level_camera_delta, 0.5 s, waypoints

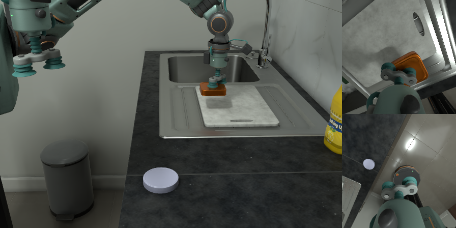R -196 161 503, 0 100 0, -69 0 -73, 40. L 144 380 1034, 0 100 0, -69 0 -73, 0. Camera 1325, 0 42 91, 100 0 0

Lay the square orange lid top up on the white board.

R500500500500500500500 L565520600500500500500
